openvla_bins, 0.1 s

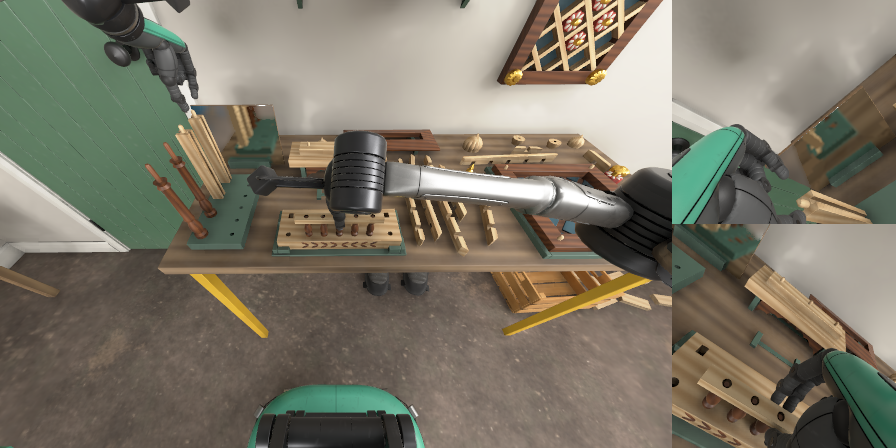R 7 -15 431, 0 59 81, 2 -81 59, 21, tips 15 28 124, 24 64 125, 6 65 125, -10 41 57, -22 41 51. L -293 -251 445, -9 58 81, 0 81 -59, 20, tips 15 -22 125, 15 -71 126, 6 -44 74, -10 -40 66, -21 -39 60. Base. Head 0 38. Camera 421, 0 -62 -78

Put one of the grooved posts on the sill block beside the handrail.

128 128 128 128 128 128 77 128 128 128 128 128 128 128 128 128 128 128 128 127 129 127 128 128 128 128 128 128 55 128 128 128 128 128 128 128 128 128 128 128 128 128 128 128 128 128 128 128 128
